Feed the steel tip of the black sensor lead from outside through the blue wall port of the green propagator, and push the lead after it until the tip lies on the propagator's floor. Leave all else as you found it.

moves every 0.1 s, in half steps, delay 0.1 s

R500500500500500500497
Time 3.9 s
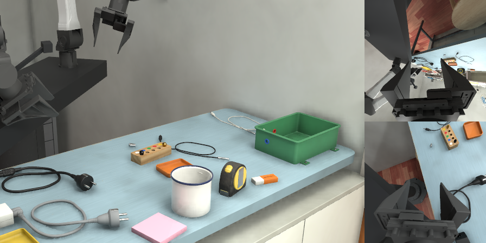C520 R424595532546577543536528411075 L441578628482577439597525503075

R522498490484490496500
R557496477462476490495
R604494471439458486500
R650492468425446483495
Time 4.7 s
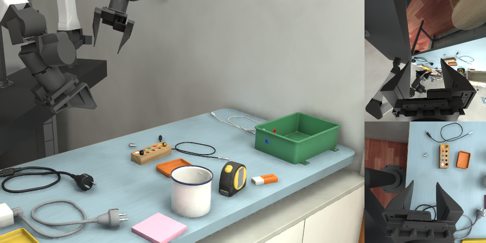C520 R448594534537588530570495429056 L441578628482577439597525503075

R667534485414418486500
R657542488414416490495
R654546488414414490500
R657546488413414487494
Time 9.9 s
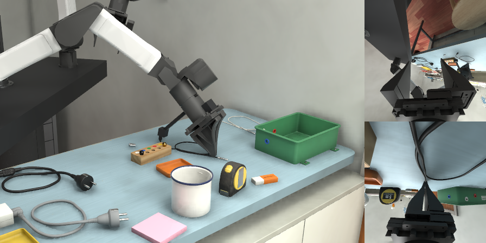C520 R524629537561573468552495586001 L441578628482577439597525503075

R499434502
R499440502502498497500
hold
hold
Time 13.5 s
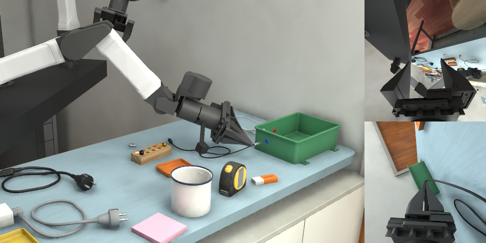C520 R549620537593537506463586536001 L441578628482577439597525503075

hold
R500536509499502506500
R506538513500502504500
R511538518499500502500
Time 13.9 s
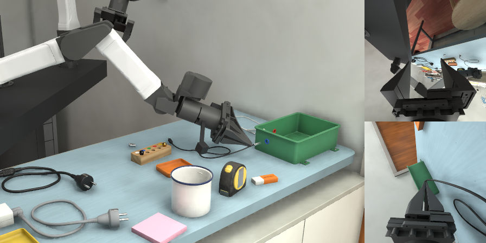C520 R549620537592538506463586536001 L441578628482577439597525503075

R510538519
R507538520501500503500
R508536518501500503500
hold
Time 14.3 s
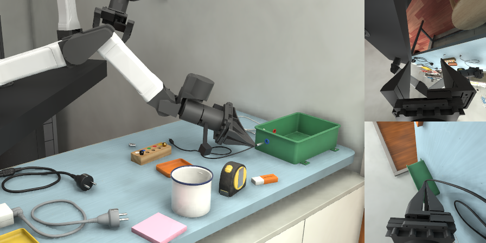C520 R551621538593536507464586536001 L441578628482577439597525503075

hold
R497534510
hold
hold
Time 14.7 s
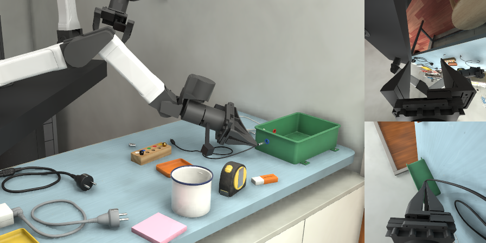C520 R553621539594535507465587536001 L441578628482577439597525503075

R496534511
R498534512500500504500
R498532515
R498532515
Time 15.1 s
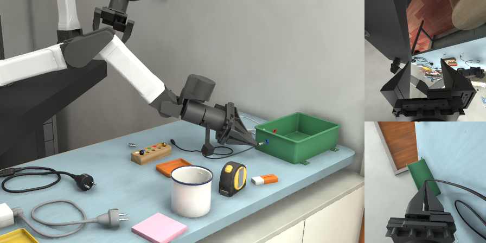C520 R553621539594534507465587536001 L441578628482577439597525503075

R498532515
R498530515
hold
hold
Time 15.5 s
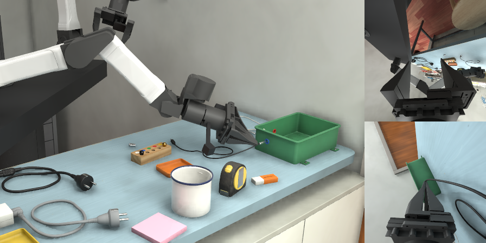C520 R553621540594534508466587535001 L441578628482577439597525503075

hold
hold
R495536509502502505500
R499538511
R500538512500500504500
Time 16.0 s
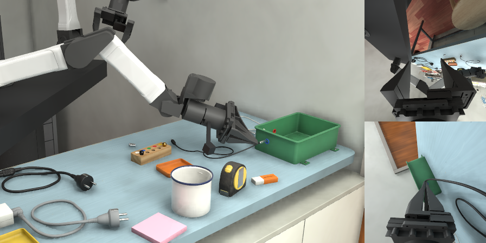C520 R553621541594534508466587535001 L441578628482577439597525503075

R503538515501500503500
R503538515501500503500
R503536515
R501534514501500503500
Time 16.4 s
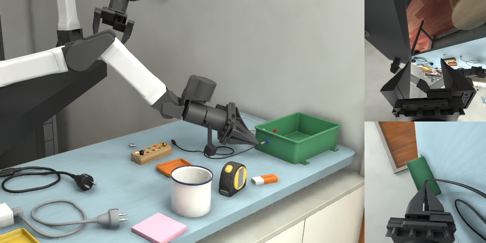C520 R554622541594533508467587535001 L441578628482577439597525503075

hold
R499530511
hold
hold
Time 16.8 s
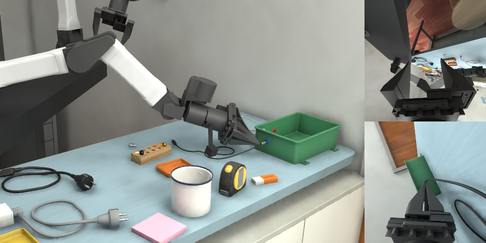C520 R555622542594532509467588535001 L441578628482577439597525503075

hold
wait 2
R499532513501500503500
R504532518502500501500
R508532526501498498500
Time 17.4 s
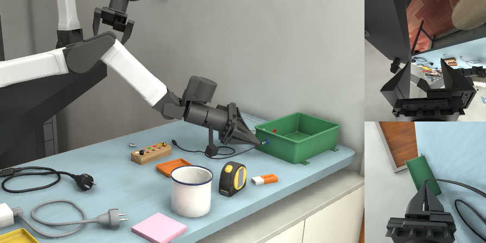C520 R555622542594532509467588535001 L441578628482577439597525503075

R512530532502498497500
R512530532502498497500
R510528531502498497500
hold
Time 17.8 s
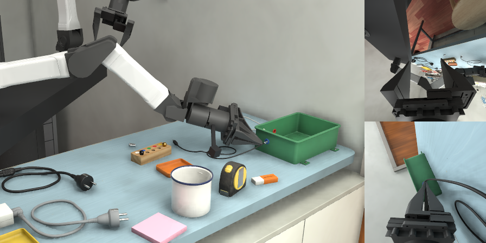C520 R557622544595529510469588535001 L441578628482577439597525503075

R502526517500500500519
hold
R497528510
hold
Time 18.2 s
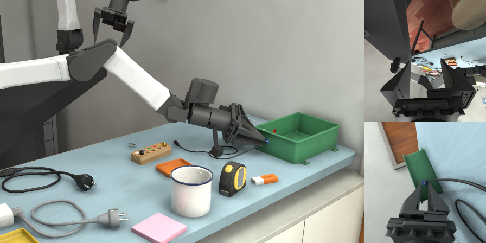C520 R559622546596527511471589535020 L441578628482577439597525503075

hold
hold
hold
hold
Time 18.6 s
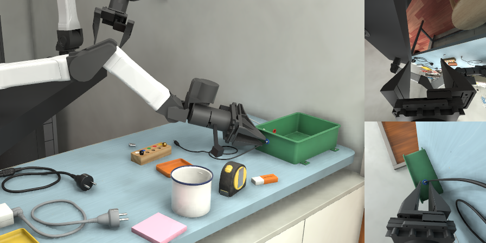C520 R559622546596527511471589535020 L441578628482577439597525503075

hold
hold
R499504502502504501500
R500482496503506499500
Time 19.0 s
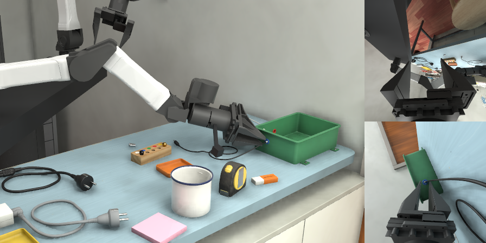C520 R559622546596527511471589535020 L441578628482577439597525503075

R487480479509516508500
R467488461514526520500
R446498446522534531500
R433498439525540537500
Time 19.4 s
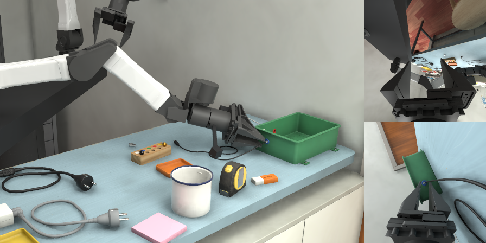C520 R557623545595529508470588538020 L441578628482577439597525503075

R437484441525540533500
R445476443521538528500
R455474449516532521500
R466476458512524516500
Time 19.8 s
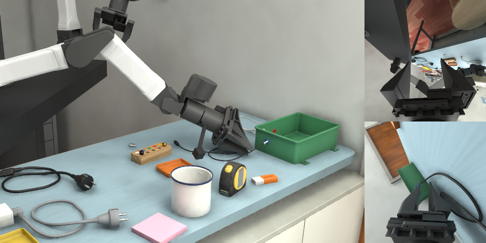C520 R548626540590544499462578550020 L441578628482577439597525503075

R476480470508518509500
R485478478506512506480
hold
hold
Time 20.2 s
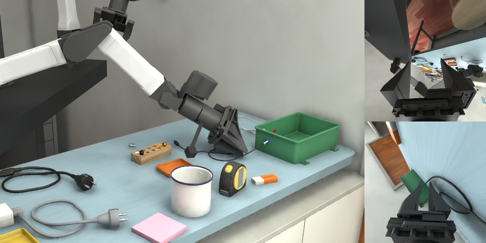C520 R545627536587550495461573556016 L441578628482577439597525503075

R497466485
hold
hold
R497468485
R496486486499506502500
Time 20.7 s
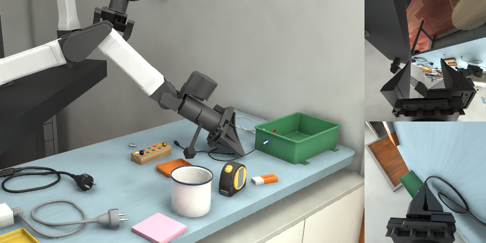C520 R545628536586550495461572557000 L441578628482577439597525503075

R494504490496504502500
R496514491488500505500
R499518493479494509500
R510512494469490506500
R522502498464484503500
